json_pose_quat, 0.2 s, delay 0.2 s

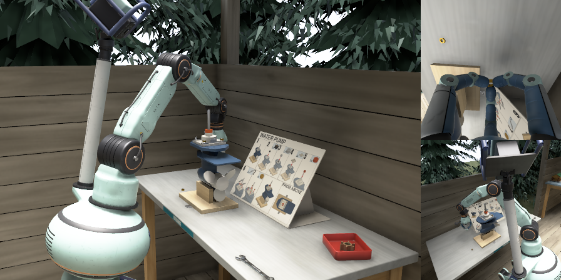R 461 246 843, 1 0 -100, 89 -46 1, 8, tips 0 -12 131, 11 6 131, -10 6 131. Base. Camera -430 -1376 1313, 46 87 -20, 88 -47 0
{"arm": {"position": [0.461, 0.246, 0.843], "rotation": [0.004, 0.855, 0.518, 0.003], "gripper": 0.008, "thumb": [0.000, -0.012, 0.131], "index": [0.011, 0.006, 0.131], "middle": [-0.010, 0.006, 0.131]}, "base": [0.000, 0.000, 0.000]}

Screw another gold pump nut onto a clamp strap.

{"arm": {"position": [0.447, 0.216, 0.950], "rotation": [0.004, 0.856, 0.517, 0.000], "gripper": 0.000, "thumb": [0.000, -0.007, 0.129], "index": [0.003, 0.002, 0.126], "middle": [-0.003, 0.001, 0.126]}}
